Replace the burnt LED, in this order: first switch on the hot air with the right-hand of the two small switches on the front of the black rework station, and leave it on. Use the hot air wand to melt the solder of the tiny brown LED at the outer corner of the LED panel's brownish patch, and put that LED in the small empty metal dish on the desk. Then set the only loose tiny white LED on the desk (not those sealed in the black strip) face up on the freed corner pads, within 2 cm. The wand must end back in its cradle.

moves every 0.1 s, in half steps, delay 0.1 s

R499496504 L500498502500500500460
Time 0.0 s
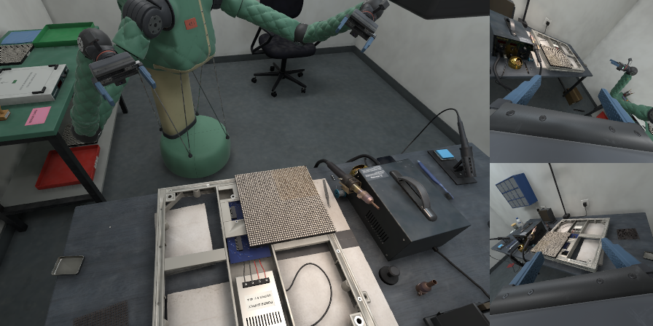C548 R429598400563529428424505435110e330686467 L602596492445524420419460544110e588646636

L501512478501492496460
L506534438501482492460
L508548410502474488460
L509552402502472486460
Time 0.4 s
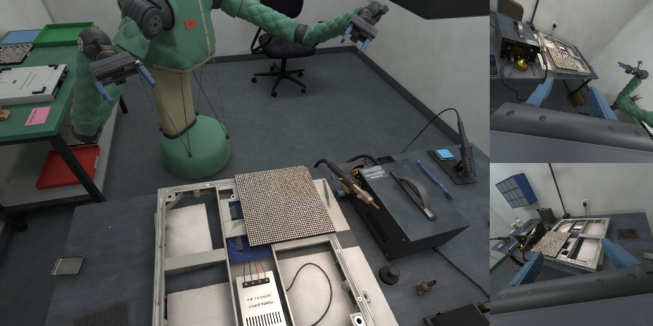C548 R428597401563529428424505435110e330686467 L603601483452527416415463537058e588646634

R498496502 L509550404500472486460
L509550406500472486472
L509552402502470486500
R499496504 L511550405502470486500
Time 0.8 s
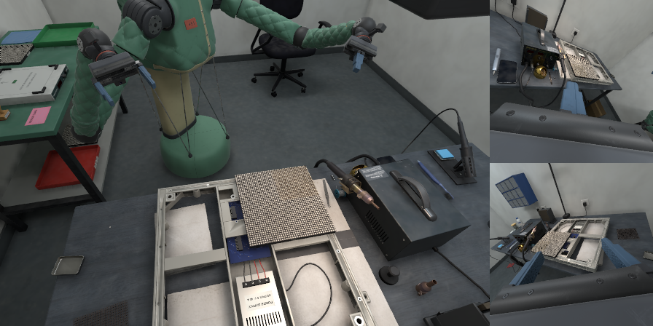C548 R428597400563529428424505435110e330686467 L605613463472532409406471519000e586646624

L511552405502470484500
L511550405502470484500
L511548407500470486500
L509550406500470486500e469506414
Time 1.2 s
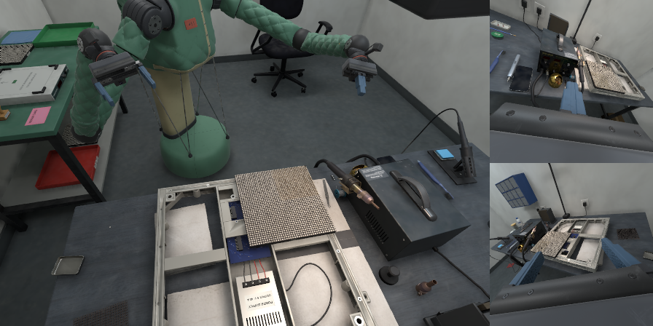C548 R428597400563529428424505435110e330686466 L608624442495535407402481498000e584644613

L510550408502470486500
L509550406502470486500
L510548408500470486500
L510550408502470486500
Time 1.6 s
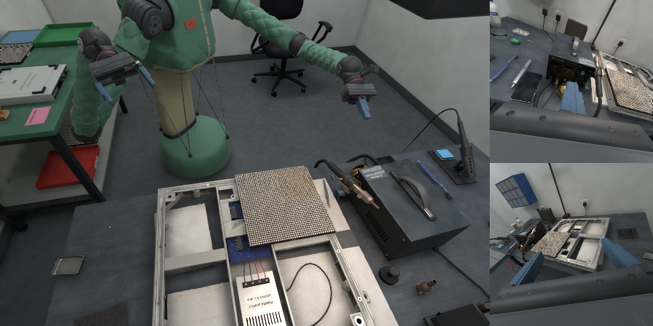C548 R428598400563529428424505435110e330686466 L610635422517536408403491478000e578645595

L510552412502472486500
L509554416502476488500
L511560429501482492500
L511562441
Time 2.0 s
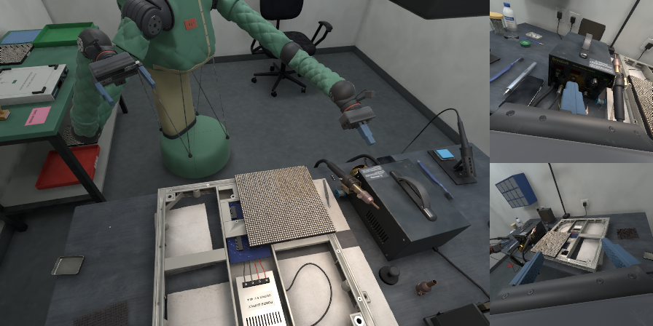C548 R428598400563529428424505435110e330686466 L613647403536535413408499461000e565647575

L508550463
L504520486
hold
hold
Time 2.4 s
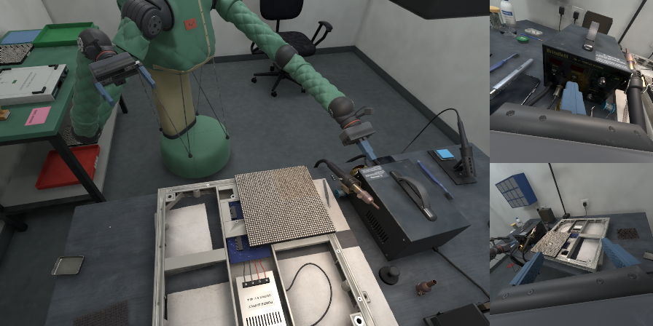C548 R429598400563529428424505435110e330685466 L614656396538535414409500459000e558646565

hold
L498498502
L500500498
L504512485
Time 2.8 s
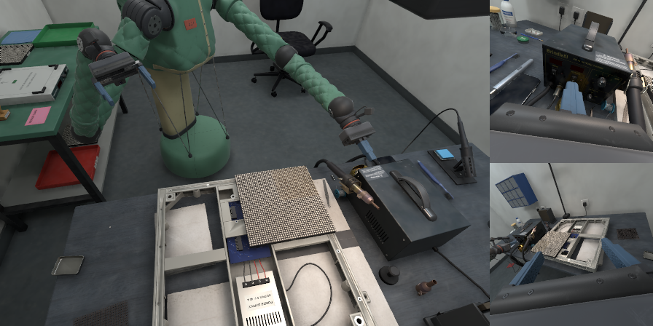C548 R428598400563529428424505435110e330686466 L614656396539535414409500459000e558646565

L506522473
L505526466
L505520470
L503508478
